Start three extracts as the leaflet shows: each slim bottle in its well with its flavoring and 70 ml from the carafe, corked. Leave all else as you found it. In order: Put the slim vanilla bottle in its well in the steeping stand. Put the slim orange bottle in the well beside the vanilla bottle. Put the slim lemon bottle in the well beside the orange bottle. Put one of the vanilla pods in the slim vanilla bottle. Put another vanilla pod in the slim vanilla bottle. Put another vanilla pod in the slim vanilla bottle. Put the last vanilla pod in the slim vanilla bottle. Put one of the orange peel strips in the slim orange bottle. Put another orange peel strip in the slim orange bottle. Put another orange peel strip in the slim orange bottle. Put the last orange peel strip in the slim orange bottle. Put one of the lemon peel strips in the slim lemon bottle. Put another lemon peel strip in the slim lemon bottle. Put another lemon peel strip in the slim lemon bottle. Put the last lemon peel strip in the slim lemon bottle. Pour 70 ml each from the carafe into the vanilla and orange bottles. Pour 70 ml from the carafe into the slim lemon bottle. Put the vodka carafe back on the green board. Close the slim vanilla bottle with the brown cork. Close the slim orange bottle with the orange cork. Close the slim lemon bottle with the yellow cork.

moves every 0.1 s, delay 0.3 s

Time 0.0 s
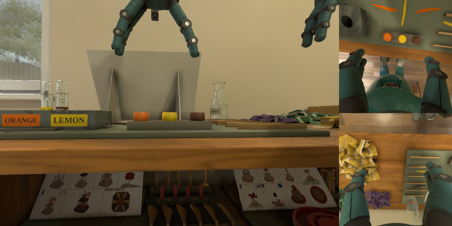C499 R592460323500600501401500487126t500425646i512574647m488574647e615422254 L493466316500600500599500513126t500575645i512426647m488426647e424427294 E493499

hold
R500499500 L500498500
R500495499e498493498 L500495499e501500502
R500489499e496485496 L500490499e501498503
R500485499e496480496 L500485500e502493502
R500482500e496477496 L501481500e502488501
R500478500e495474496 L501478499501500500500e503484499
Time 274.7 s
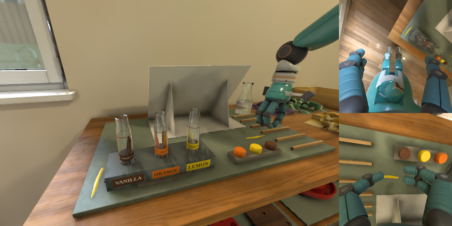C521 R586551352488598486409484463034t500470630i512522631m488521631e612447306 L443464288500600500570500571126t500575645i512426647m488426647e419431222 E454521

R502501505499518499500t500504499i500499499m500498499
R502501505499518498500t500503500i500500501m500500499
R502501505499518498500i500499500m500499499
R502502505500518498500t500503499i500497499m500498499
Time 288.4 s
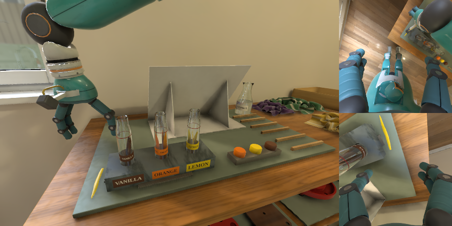C521 R446544328504599511400503502102t500440646i512559646m488559647e513457323 L443464288500600500570500571126t500575645i512426647m488426647e419431222 E454521

R491511483495496505500
R496509490497497503500
R498504495
hold
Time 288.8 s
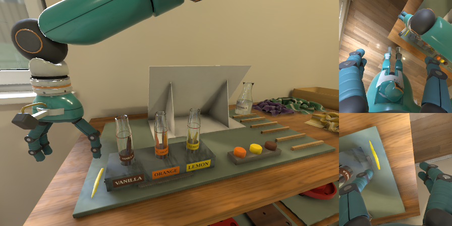C521 R440551317494600501400494493102t500440646i512559646m488559647e511462323 L443464288500600500570500571126t500575645i512426647m488426647e419431222 E454521

hold
hold
R501503501
R502507502
R503513502
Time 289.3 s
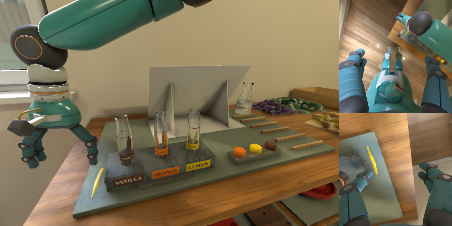C521 R440552316493600500401493492102t500440646i512559646m488559647e511463324 L443464288500600500570500571126t500575645i512426647m488426647e419431222 E454521

R503517502
R503518501500501500500
R502516501
R500511500
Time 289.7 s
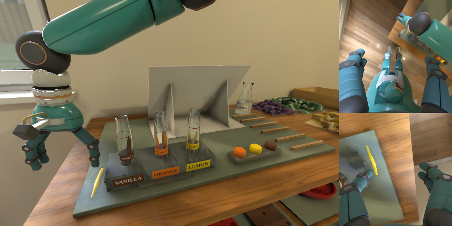C521 R441556316493600500401493492102t500440646i512559646m488559647e511466324 L443464288500600500570500571126t500575645i512426647m488426647e419431222 E454521

R500507500
R500503500
hold
hold
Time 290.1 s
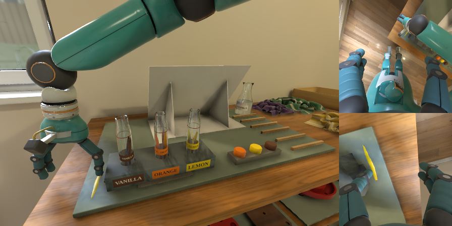C521 R441562317493600500401493493102t500440646i512559646m488559647e511470324 L443464288500600500570500571126t500575645i512426647m488426647e419431222 E454521

hold
R500501500
R500502500
R500502500
R500502500
R500502500
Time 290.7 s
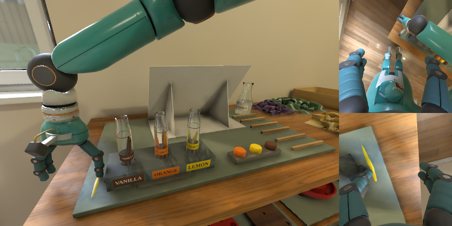C521 R441563317493600500401493493102t500440646i512559646m488559647e511470324 L443464288500600500570500571126t500575645i512426647m488426647e419431222 E454521

R500502500
R500502500
R500502499
R501502497
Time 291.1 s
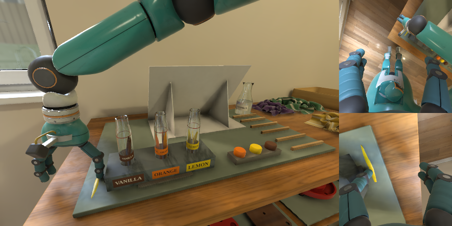C521 R441564317493600500401493493102t500440646i512559646m488559647e511471323 L443464288500600500570500571126t500575645i512426647m488426647e419431222 E454521

R502502493
R504502489
R504502485
R505502484
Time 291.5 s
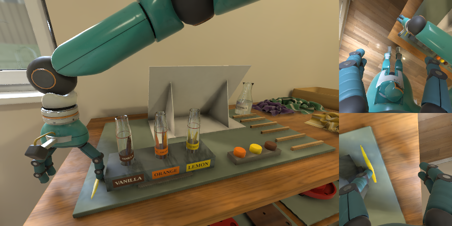C521 R441564316493600500400493493103t500439645i512559646m488559647e511471323 L443464288500600500570500571126t500575645i512426647m488426647e419431222 E454521

R505501484
R504501487
R502501491
R501501495
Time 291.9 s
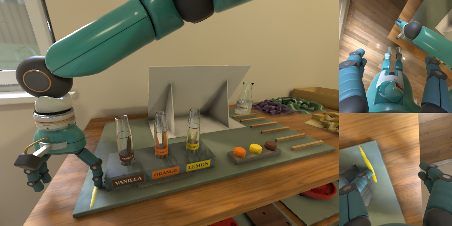C521 R443564309494600500400494493103t500439645i512559646m488559647e511470323 L443464288500600500570500571126t500575645i512426647m488426647e419431222 E454521

hold
hold
R500497500
R500494500
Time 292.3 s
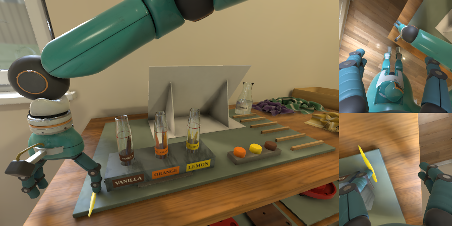C521 R444564307493600500400493493103t500439645i512559646m488559647e510469323 L443464288500600500570500571126t500575645i512426647m488426647e419431222 E454521

R500488500
R500485499499500500500
R500486500
R500490501
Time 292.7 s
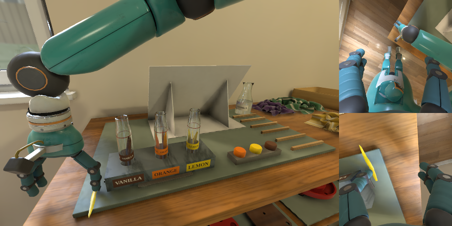C521 R444561307493600500401493493102t500440646i512559646m488559647e511467324 L443464288500600500570500571126t500575645i512426647m488426647e419431222 E454521

R500495500
hold
hold
hold
